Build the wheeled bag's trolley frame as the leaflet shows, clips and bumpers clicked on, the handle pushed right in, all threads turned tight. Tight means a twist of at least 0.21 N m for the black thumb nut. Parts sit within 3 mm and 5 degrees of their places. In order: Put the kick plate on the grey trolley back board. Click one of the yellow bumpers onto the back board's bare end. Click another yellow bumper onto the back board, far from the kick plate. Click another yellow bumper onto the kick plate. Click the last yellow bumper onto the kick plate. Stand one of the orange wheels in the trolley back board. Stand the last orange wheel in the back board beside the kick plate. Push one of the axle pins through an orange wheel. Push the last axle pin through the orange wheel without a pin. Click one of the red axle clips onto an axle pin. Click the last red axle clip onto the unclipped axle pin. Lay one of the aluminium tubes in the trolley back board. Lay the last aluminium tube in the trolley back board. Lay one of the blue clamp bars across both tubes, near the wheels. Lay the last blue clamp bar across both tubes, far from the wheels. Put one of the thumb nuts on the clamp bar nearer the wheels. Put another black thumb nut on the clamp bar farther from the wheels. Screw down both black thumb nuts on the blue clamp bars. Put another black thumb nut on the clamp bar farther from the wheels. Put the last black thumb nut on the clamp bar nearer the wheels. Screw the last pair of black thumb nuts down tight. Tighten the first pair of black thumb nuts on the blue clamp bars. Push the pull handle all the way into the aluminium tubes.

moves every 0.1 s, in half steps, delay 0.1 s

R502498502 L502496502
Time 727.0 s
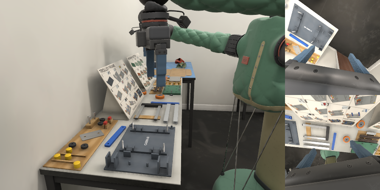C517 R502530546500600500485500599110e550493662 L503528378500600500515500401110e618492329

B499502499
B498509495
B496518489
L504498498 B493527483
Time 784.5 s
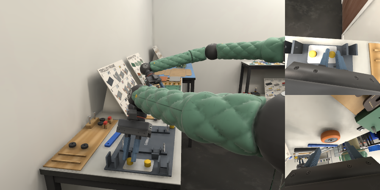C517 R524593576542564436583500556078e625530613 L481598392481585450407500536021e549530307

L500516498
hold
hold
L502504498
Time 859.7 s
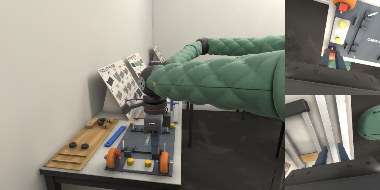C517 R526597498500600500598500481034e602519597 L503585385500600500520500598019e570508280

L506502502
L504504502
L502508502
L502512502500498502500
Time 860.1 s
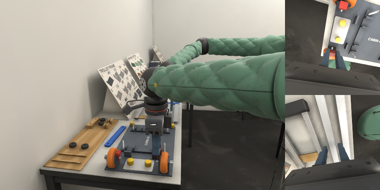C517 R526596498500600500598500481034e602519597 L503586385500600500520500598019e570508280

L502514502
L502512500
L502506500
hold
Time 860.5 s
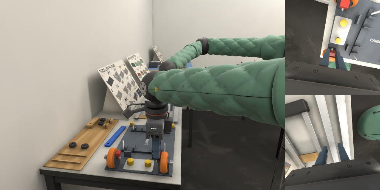C517 R526596498500600500598500481034e602519597 L503589385500600500519500598019e570510280

hold
hold
L502502502
L502508502
L502512502
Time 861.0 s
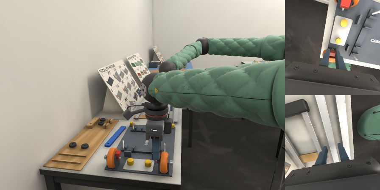C517 R526596498500600500598500481034e602519597 L503590385499600500519500598019e570510280

L502514502
L502516502
L502516502
hold
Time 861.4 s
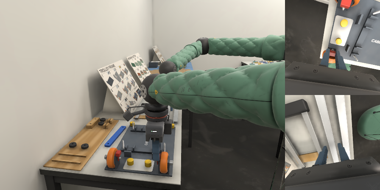C517 R526596498500600500598500481034e601519597 L503591385499600500519500598019e570511280

hold
L504506502
L504496502e492498508
L504494502e492496508
L502490502e490498510
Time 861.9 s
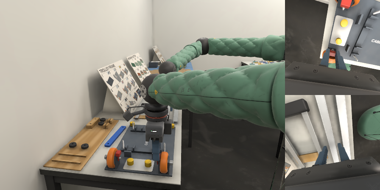C517 R526597498500600500598500481034e601519597 L503591385500600500519500598019e570510280

Le490500510
hold
hold
L504492502
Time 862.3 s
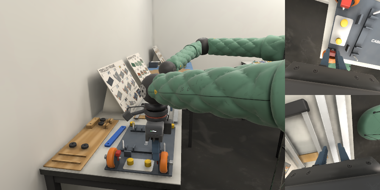C517 R526597498500600500598500481034e602519598 L503591385500600500519500598019e570510280

hold
hold
hold
R502510502 L502496502
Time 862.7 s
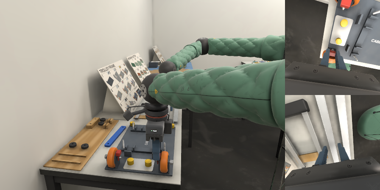C517 R526596498500600500598500481034e602519598 L503590385500600500519500598019e570510280

R502520502 L502498502500502500510
R504528502500502500500
R502524502
R502516502
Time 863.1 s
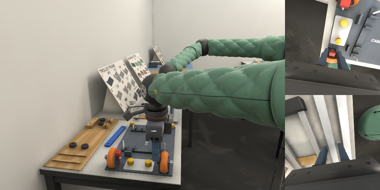C517 R526601499500600500598500480034e602521597 L503590385500600500520500598029e570510280

R502508502500500500466 L502498500
R502502500
hold
hold
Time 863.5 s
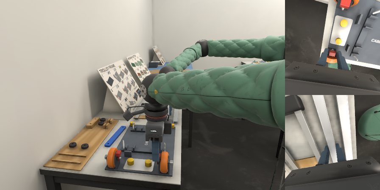C517 R526603499500600500598500480021e601522597 L503591385500600500520500598029e570510280

R502498502 L502494502
L500474500
L494454496
L467444481
R502494502 L438446463e491482512
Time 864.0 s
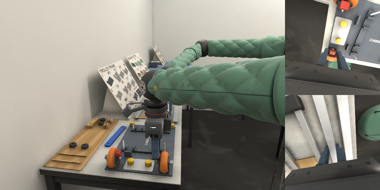C517 R526603499500600500598500480021e601522597 L503587385500600500520500598029e571509280

R500474498 L416454450
R493450488 L408460446
R476444459 L407462444
R457450428 L407462444
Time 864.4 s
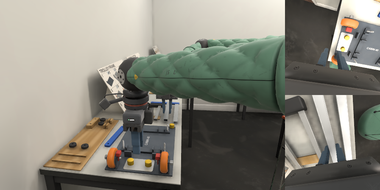C517 R525599498500600500598500480021e601521597 L487577375500600500520500598029e570506280

R444470402e414492414 L407464444e469494533
R437486395e412498404 L407466444e468490537
R435494393e413506398 L412464448e464492542
R435492391 L420466453e464498542
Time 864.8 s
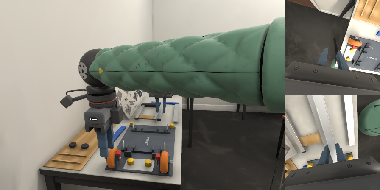C517 R514592480501600501598499480021e586518582 L467571363501600500520499598029e567504284

R435492391 L444486466e470504535
R437492393 L471506483
R437492393500498502500 L490508494
R435492391 L500502500
